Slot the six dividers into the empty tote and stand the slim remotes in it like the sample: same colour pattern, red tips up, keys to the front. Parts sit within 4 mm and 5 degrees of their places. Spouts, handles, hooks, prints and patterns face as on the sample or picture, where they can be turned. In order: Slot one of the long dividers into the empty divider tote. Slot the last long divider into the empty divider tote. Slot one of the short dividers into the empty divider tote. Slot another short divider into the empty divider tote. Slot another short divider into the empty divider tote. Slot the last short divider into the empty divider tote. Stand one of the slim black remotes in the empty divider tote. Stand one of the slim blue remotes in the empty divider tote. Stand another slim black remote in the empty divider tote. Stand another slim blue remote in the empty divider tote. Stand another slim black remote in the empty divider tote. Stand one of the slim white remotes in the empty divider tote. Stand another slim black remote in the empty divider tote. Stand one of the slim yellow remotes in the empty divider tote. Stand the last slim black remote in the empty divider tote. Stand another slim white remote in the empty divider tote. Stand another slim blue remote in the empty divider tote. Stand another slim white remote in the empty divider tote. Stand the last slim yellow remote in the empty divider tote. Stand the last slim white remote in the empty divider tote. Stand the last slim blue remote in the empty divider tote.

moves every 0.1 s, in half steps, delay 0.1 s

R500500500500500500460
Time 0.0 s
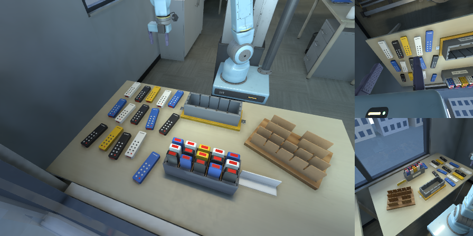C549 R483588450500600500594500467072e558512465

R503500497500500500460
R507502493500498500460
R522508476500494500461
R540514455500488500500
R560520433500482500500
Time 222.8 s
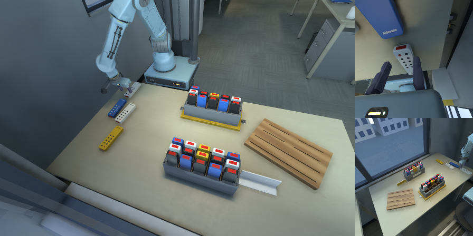C549 R413646435508598519407500536050e458534443

R504534499
R504524499
R504512499497500500460
R501502499497500500460
R500498500500500500460
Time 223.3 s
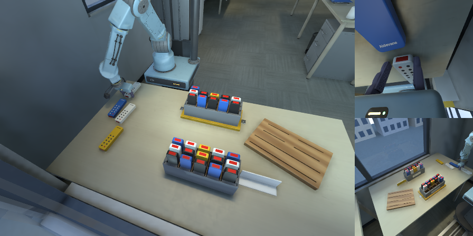C549 R415653434508598519407500536049e456537439

R500498500500500500460
hold
hold
hold
hold
R500494500
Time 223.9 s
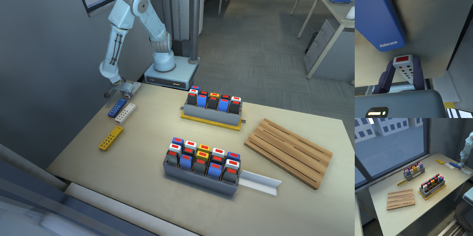C549 R415653434507598518407501536039e456537440

R504486499
R518466496496498499500
R534444492489496497500
R558420485480494494500
R579408478472492491500
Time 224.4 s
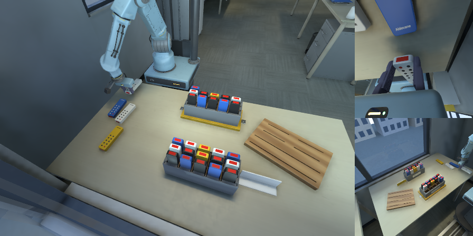C549 R420644433509599512406504534039e460531446

R592402477468492490500
R595404477466492488500
R596406476465492487500
R599404476466492485500
R602408476466494485500
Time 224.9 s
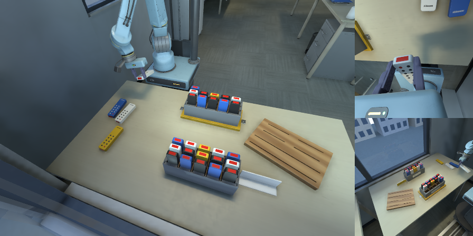C549 R445618427519597482405522522039e467512481

R606416474463494485500
R608434476462496490500
R608454473460496494500
R605470473460498499500
R595480477465500504500
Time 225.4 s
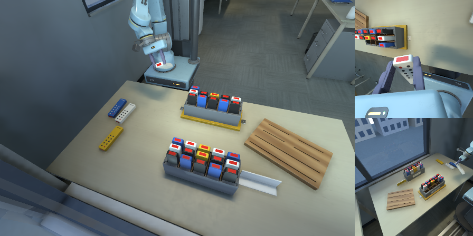C549 R474600420528583452407536507039e465508508

R567490485476502504500
R531496492489502503500
R517498495494500503500
R516498496494500503500
R517498495493502504500
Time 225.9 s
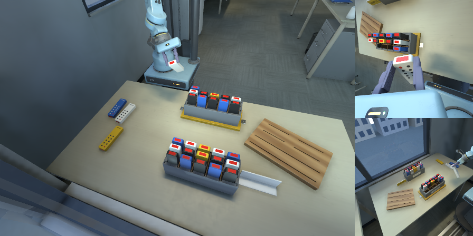C549 R487597417525575439406533502039e464508511

R517496495493502504500
R517496497494502503500
R516498496494500503500
R516498496494500503500e485500493
R518498496494502503500e479500490
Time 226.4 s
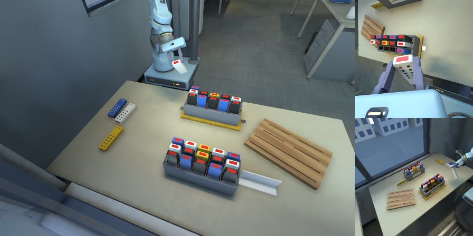C549 R491597416522572434405530502039e464508511

R526496495490504504500
R534494492487504507500
R543492489484504507500
R545490489483506508500
R554490487479510512500
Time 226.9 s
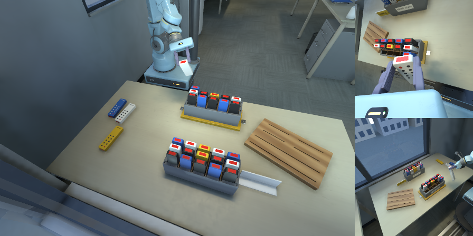C549 R500595414516566426403526502039e463508507

R564490485473514518500
R567490485470518521500
R562488484469520522500
R555488485469524522500
R551490487470526521500
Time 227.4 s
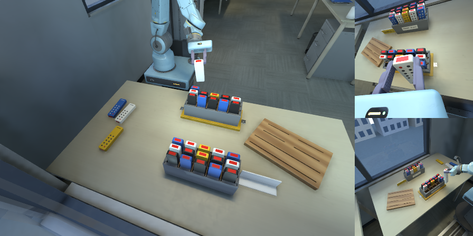C549 R516592410493545411401510513039e482510499

R544490488473524521500
R534492486477522517500
R521506482481516510500
R509522477489510506500
R496536473494506503500
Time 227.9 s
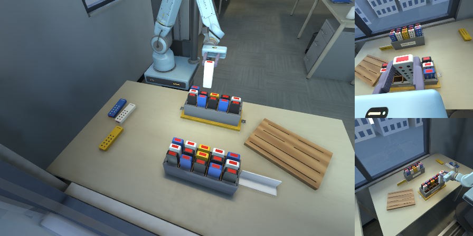C549 R525592406470523407405501531039e507517494

R490542473
R493534482
R496518490
R499506496
hold
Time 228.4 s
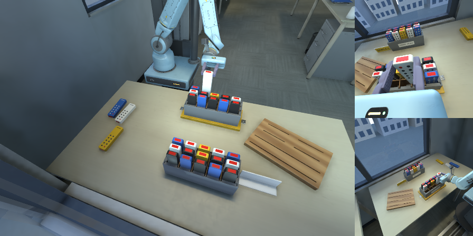C549 R524600401468522408406501533039e516522488

hold
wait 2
R499500501500500503500
R499502501499500504500
R499506501500500506500
R499514501
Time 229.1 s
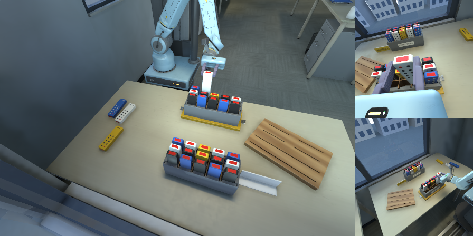C549 R524600400468521408405499533039e517523487

R499526501500500503500
R499538501
R500550500e541530485
R500556500e547536482
R500558500
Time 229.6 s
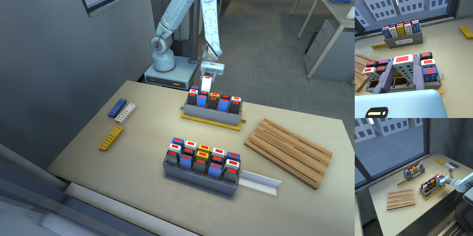C549 R523608401467520408406497533039e524528485

R499556501
R500546500
R501534501
R500520500
R500510500
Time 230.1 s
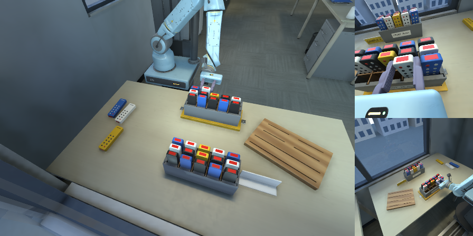C549 R523621401467520408406497533039e533537479

hold
hold
R500500500500500500500
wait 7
R500500500500500500512
hold
hold
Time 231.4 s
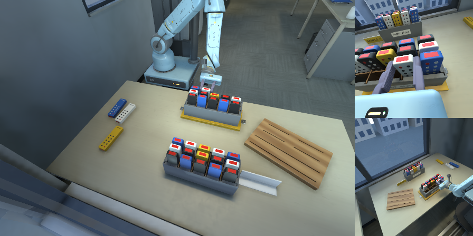C549 R523622401467520408406497533039e534538479

hold
hold
R500496500
R500492500
R501476501501500501500
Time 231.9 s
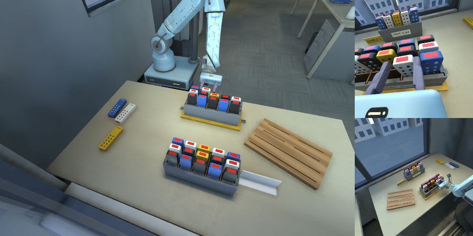C549 R523622401467520408406497533051e534537479

R501456504
R493450501503500497500
R482460496510500493500
R461482483519500488500
R438504471527500482500
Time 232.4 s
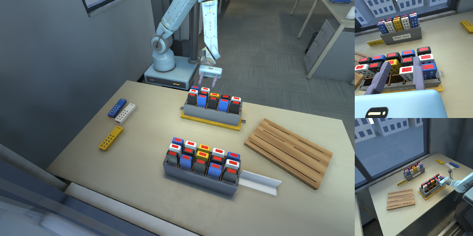C549 R521612400468526409405498532051e524529483

R418520462531502475500
R407524459533506471500
R404524459533506471500
R406524458531506472500
R403524458530508471500
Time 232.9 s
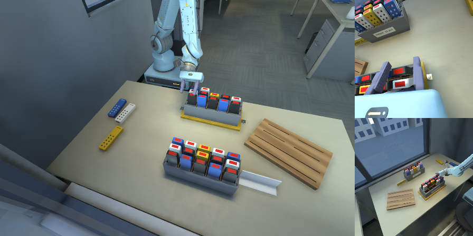C549 R498617390475558422408511537051e503520474

R403524458530508471500
R400522458530506474500
R403522458527506476500
R402522456527504476500
R403522458527502479500
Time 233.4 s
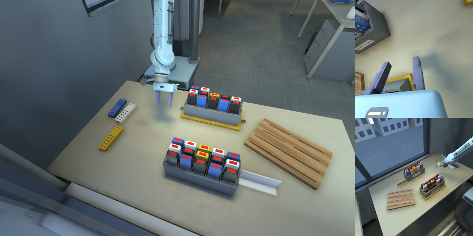C549 R471623378488581442415521548051e486521462

R404522456529500481500e461536434
R406522458529498483500e453544429
R400522458528496486500e449552427
R403522458527492488500e444560426
R400522458528490492500
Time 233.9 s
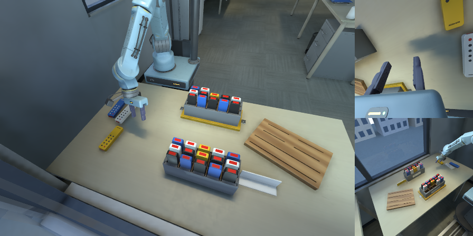C549 R444629366502594465417521552051e475532444

R399520459528488495500
R403520461528488500500
R410518462524488505500
R418518465521486507500
R425520467518488507500
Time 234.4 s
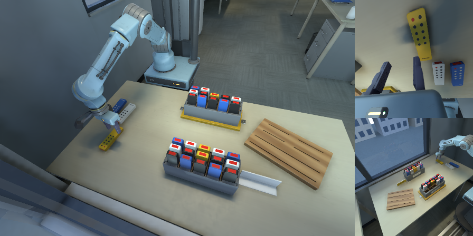C549 R418634355505599490412509547051e458553426

R438526468514490509500
R457538470507494507500
R473540476504496504500
R487528484
R496514493
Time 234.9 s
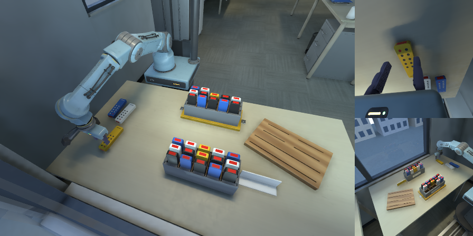C549 R405643348500600500409500542051e445574417

hold
hold
hold
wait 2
R500504500
R499508499
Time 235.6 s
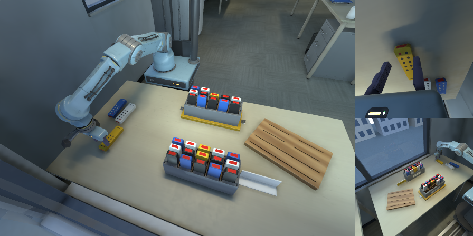C549 R405644347500600500409500542051e444577416

R500518500
R500528500497500500500
R504534499
R504532499500500500500
R504524499
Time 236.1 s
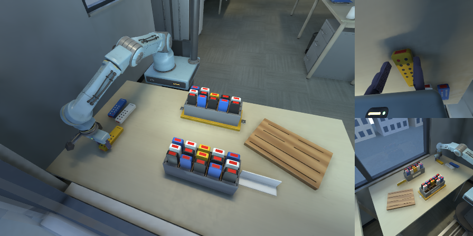C549 R405650347500600499409500542051e445579416

R503512497500500500460
R501502499500500500460
R500498500500500500460
R500498500500500500460
hold
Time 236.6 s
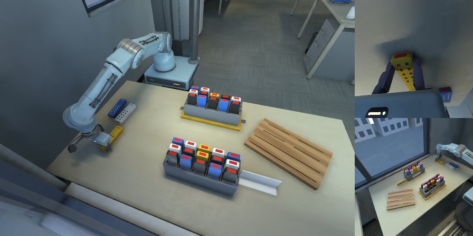C549 R406653347500600499409500542039e445581415

hold
hold
R501494501
R506488506
R520470517
R536450529499498499500
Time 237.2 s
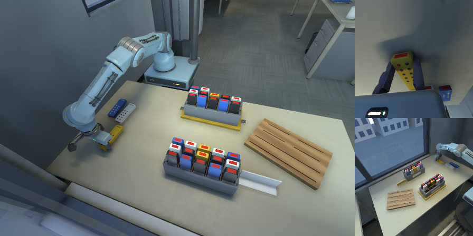C549 R407651348500600499409500542039e446579415

R562430540496498499500
R579422552494498500500e569382550
R591420556492496500500
R594422556490496498500
R594424554489498497500
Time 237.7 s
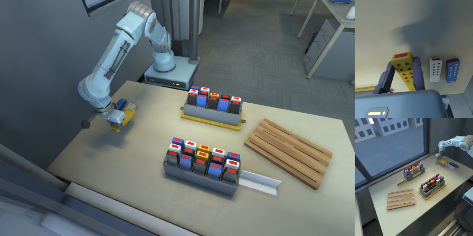C549 R426632360500600493408503539039e462552426

R597422554486498497500
R596424552483496497500
R596426552480496497500
R600430551479496495500
R604434549475496494500
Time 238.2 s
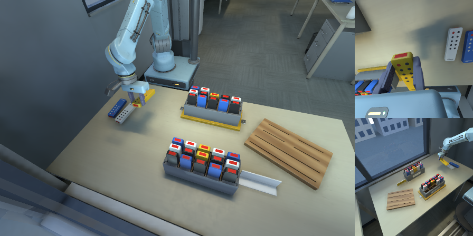C549 R452612375503597477407511535039e477528450

R606450542472498494500
R611464540469498491500
R608478534469496491500
R606482531466496491500
R599484527463498494500
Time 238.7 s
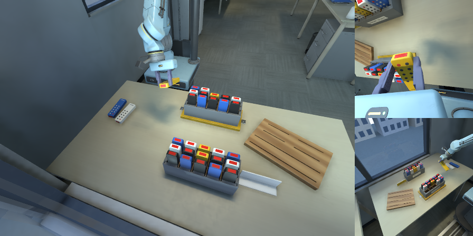C549 R482601386511587451407527527039e482514477

R593486527463500497500
R589486525463500500500
R586484522462500501500e505494526
R579484521462502507500e515498516
R572486522462506512500e531502509
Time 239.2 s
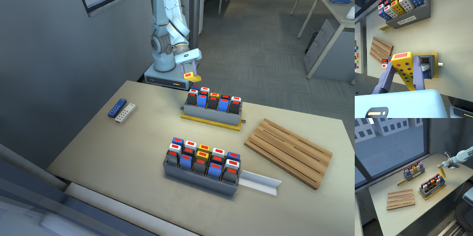C549 R506597393512564424408535515039e482511489

R568488523464510518500e545506503
R563488522466514522500
R561488522466518528500
R559488521466520531500
R558488516464522532500
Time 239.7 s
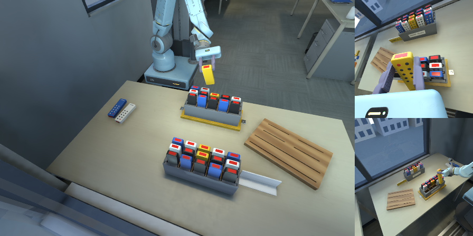C549 R524594399491537407404520517039e495513490

R551492512466522531500
R542504503469520528500
R530518490471516522500
R514532478480510517500
R506538475487506510500
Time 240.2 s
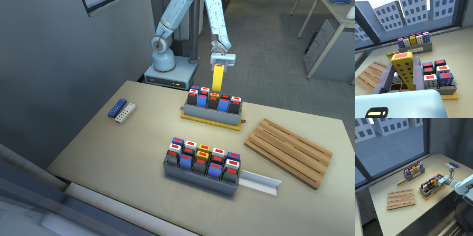C549 R535596400469505405405503531039e522526489

R499528482
R499516490499500501500
R497506497
hold
hold
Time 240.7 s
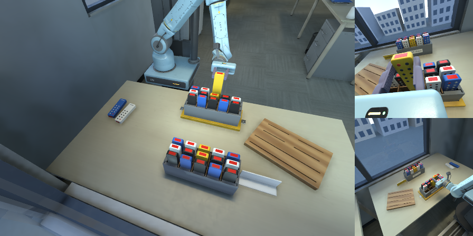C549 R535601396468500405405501532039e531533484

R500500500
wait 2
R500500500500500503500
hold
R500506500501502504500
R500514500501502504500
R500528500
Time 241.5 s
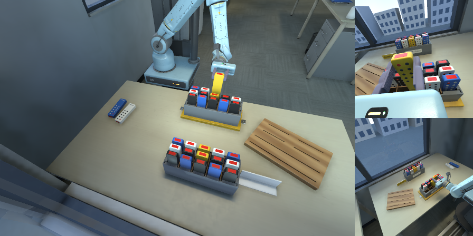C549 R535602396467500406406498533039e532534484

R500540500
R500550500
R500558500
R500560500
R500556500
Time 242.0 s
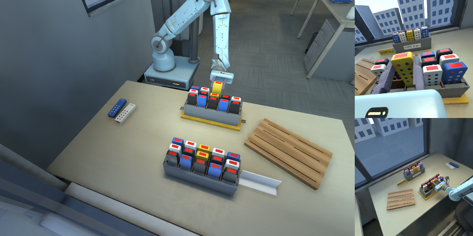C549 R535615396467500406406497533039e539542481

R499546501
R499534501
R500520500
R500510500
hold
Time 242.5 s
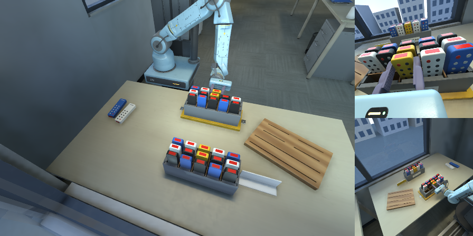C549 R535624396467500406406498533039e545550477

R500502500501500501500
hold
hold
R500500500500500500500
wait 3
R500500500500500500510
R500500500500500500509
hold
hold
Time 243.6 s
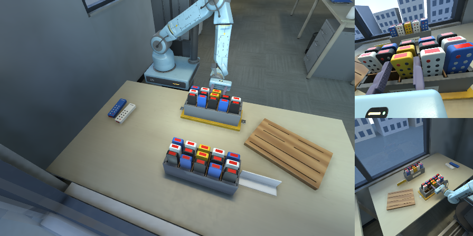C549 R535624396467500406406498533048e545550477

R500498500
R500492500501500501500
R501480501
R503458503
R497444503503498500500
R484446501510496496500
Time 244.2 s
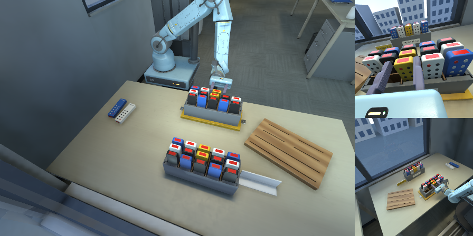C549 R535619397467500406406497533048e543546479

R467460498518496493500
R445484492530494488500
R427502491540492481500
R414512489544492477500
R407514490543496472500
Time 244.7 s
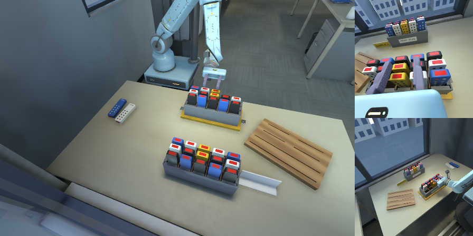C549 R524611396473524407404499528048e522528479

R404516487543498469500
R403514489540500469500
R400514492539502471500
R400514492537504472500
R401512490536506474500
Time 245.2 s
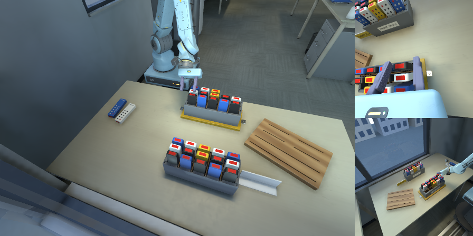C549 R498615393486562423405515529048e493517476

R401512490534506475500
R398512490534506478500
R397512492534506481500
R397512492536504482500e464512463
R394512492537502484500
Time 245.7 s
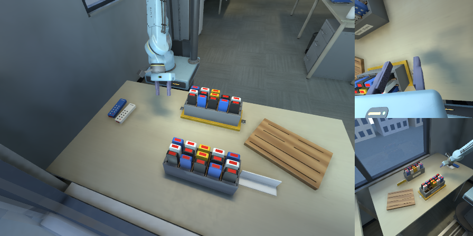C549 R471618390498585447412524540048e477516472

R394510492540500486500
R398510493538498488500
R397510494538496491500
R397514494540494495500
R398524493540492498500
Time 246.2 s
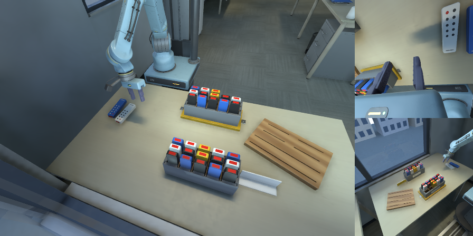C549 R442621388510597480414519548048e467523456

R401540493538490499500
R410562496535490502500
R427576496528492503500
R448576498520494503500
R469560500511496503500
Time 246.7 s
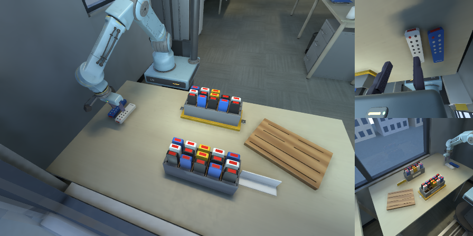C549 R417634386510599513411503545048e455543434

R487536501
R497518500
hold
R501500499
hold
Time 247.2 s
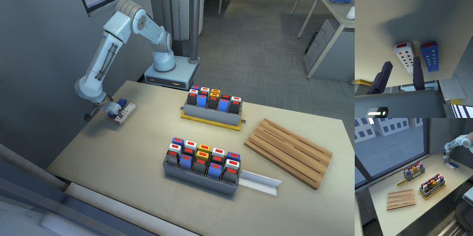C549 R413643386509598519410500543048e452550429

hold
R500500500
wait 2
R500504500
R500508500
R500520500
R501532501
R503538500
